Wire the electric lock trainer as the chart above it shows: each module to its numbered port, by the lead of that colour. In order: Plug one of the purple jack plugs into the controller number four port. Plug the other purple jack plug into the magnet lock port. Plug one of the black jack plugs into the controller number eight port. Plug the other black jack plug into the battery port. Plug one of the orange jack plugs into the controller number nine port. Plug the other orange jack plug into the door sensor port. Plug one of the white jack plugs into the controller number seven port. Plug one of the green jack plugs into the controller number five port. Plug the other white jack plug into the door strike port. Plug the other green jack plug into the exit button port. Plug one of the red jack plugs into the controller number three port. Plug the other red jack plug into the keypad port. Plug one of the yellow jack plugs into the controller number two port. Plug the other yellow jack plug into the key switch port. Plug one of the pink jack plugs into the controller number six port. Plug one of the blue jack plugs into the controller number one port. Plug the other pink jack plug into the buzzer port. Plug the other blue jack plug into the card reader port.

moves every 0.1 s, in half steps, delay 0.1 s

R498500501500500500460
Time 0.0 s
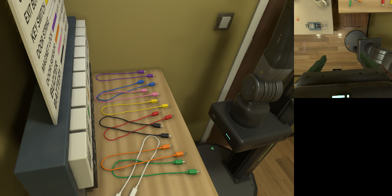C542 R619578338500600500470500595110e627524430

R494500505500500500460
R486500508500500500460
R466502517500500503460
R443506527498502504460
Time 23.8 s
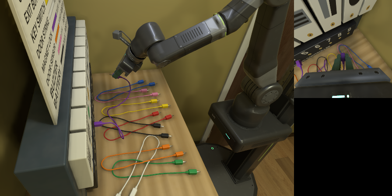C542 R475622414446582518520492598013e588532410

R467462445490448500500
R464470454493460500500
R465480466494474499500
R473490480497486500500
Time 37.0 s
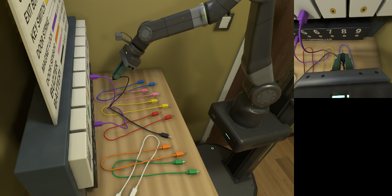C542 R469635426443581484474501597013e578536420

R439532484
R465528489
R483516493
R496506498
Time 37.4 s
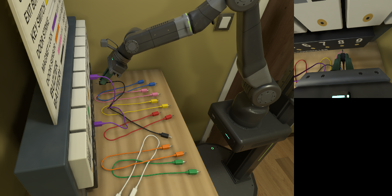C542 R459640423442581486477500597013e569541418

hold
hold
hold
R499498498
R495498496
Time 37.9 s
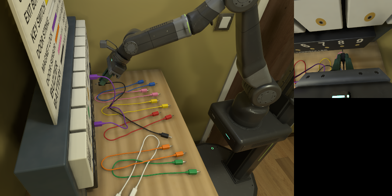C542 R459641423442581486477500597013e569541418

R494498495
R494498495
R493498497
R493498497
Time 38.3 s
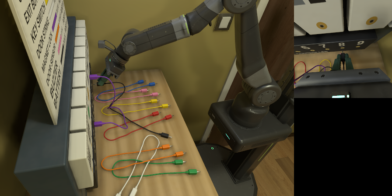C542 R457641422442581486477500597013e568542418

R492498499
R490498497
R492498496
R492498496
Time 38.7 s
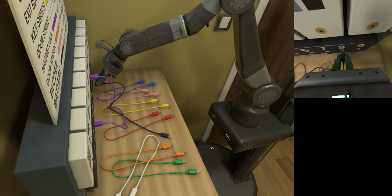C542 R455641422443581486477500597013e566543417

R489498495
R489498495
R488498497
R486498495
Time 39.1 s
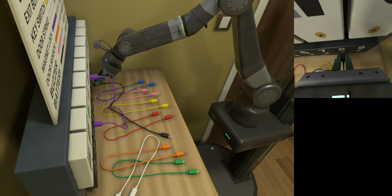C542 R454641422443581486477500597013e565544417

R485498496
R489498495
R495498496
R499498498
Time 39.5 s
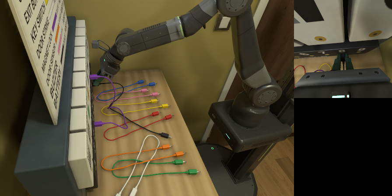C542 R453641422443581486477500597013e564544417

hold
hold
R502498499500500500500
hold
hold
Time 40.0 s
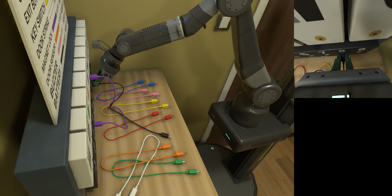C542 R453641422443581486477500597013e565544417

hold
R503498500
hold
hold
hold
R503498500500500500515
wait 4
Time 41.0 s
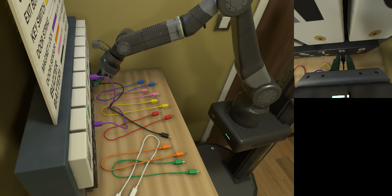C542 R453641422443581486477500597028e565544417

hold
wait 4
R502498496
R502498496501500502500
hold
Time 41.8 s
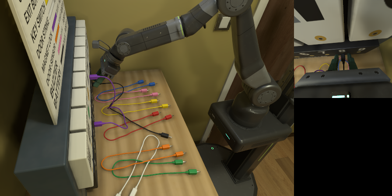C542 R453641421443581486477500597028e565544417

hold
R506496501
R511492502
R529484506
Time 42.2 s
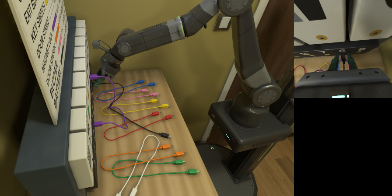C542 R453640422443581487477500597028e565544417

R551478510
R583476519
R608480523498498501500
R618476516500488500500
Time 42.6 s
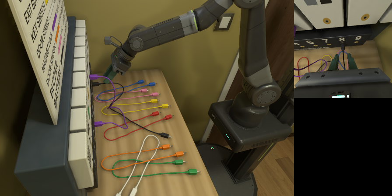C542 R467636425442581486477500597028e574538418

R617472505502472499500
R604462487499454498500
R589452473499440498500
R575448461500430500500
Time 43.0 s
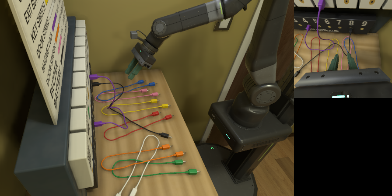C542 R490629424447580473454500589028e594529421

R565450453500426500500
R555454450499422498500
R550460449499420498500
R543468447499420498500
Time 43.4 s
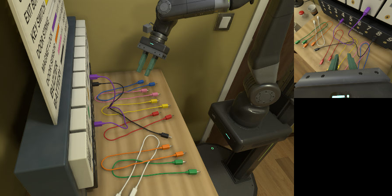C542 R505619413473581447411500545028e601527423

R539474445500420500500
R535478445500420500500
R532484445499418498500
R528488443499418498500
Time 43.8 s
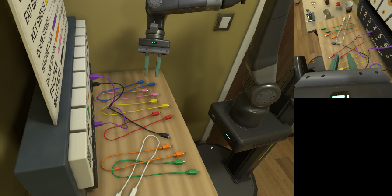C542 R512614402507581441401500488028e593529421

R524494441500420500500
R518500440500422500500
R514506438500422500500
R506518434500422500500
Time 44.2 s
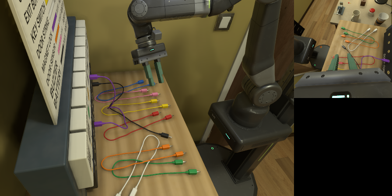C542 R516614389538581456425500434028e582534413

R502530432500426500500
R503556439499434498500
R507582451499446498500
R512606472500468500500
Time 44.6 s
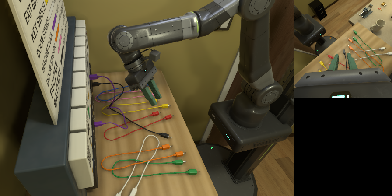C542 R516626376556580479465500406028e569543401

R516612488500488500500
R519594499498498501500
R519566499
R516538498
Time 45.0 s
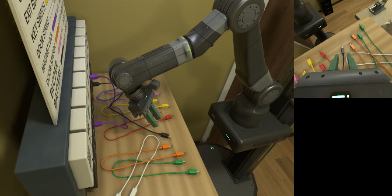C542 R520646375557580482471500404028e564548397

R512520499
hold
R503500500
hold
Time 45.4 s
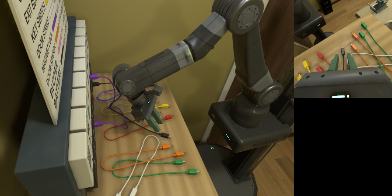C542 R521649374557581482470500405028e564548396

hold
R506506498
R512514496501498502500
R521524495
R527530493501498502500
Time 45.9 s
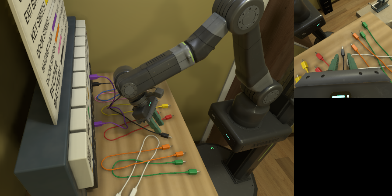C542 R523652373556581483471500404028e564548395

R527530493
R521524495500498503500
R513516498
R507508500
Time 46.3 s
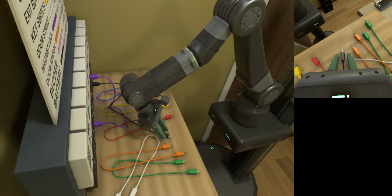C542 R527657372555582484472500404028e564548394

hold
R503500500
hold
hold
R503498500500500500472
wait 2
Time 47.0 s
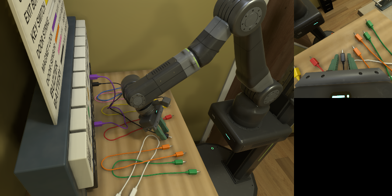C542 R528658372555582484472500404028e564548394

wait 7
R501498502
hold
hold
R501500502
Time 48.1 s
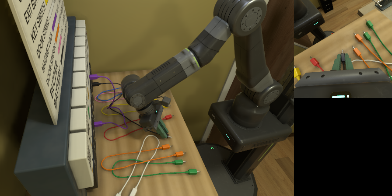C542 R528658372555582484472500404013e564548394

hold
R501498502
R501492502
R501480502
R500458500
R500434500
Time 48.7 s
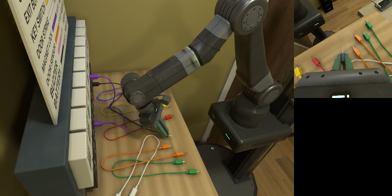C542 R528655372555582484472500404013e565547394

R497404500
R493382500
R482378513500512500500
R469390529499528498500
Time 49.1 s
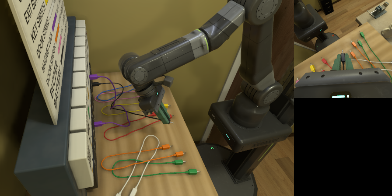C542 R526634372555582483471500404013e573541398

R455420550497546500500
R442450567497560500500
R439474576497568500500
R439488579497572502500
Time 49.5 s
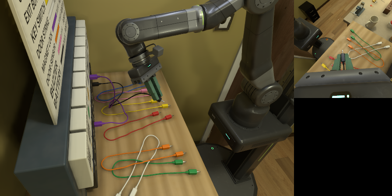C542 R514618386543581460433498425013e576537410

R439494576498572504500
R441494575498572504500
R439494573500572503500
R441494575500574503500
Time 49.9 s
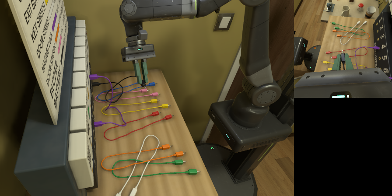C542 R500617402514581443405496471013e578536421

R441494572501574504500
R441492572501572504500
R441492572501572504500
R442494574502572506500
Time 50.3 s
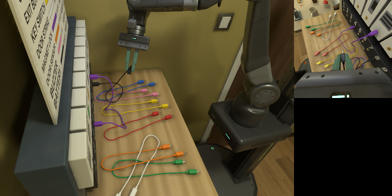C542 R487616418481581444403494524013e582534426

R441494575504572505500
R438492574502572503500
R436494576504572502500
R436494576504570502500
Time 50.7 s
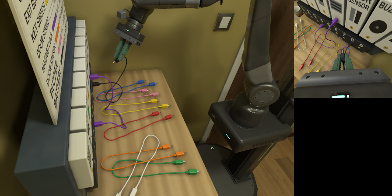C542 R475615433456581460425492566013e583534428

R433494575505568504500
R429492573505566504500
R433494554504552502500
R442496532504536502500
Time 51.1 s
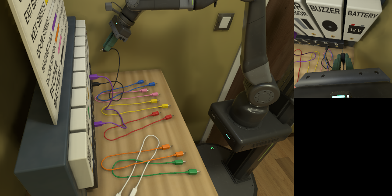C542 R458614450442581490468490594013e576537428

R461498514503520500500
R478496501
R490496497
R499498498501500502500
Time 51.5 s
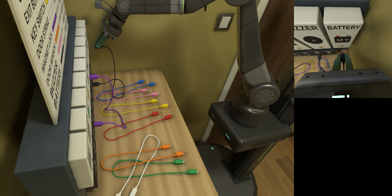C542 R452614452441581496477489597013e571540427

hold
R503498498
hold
hold
R503498498
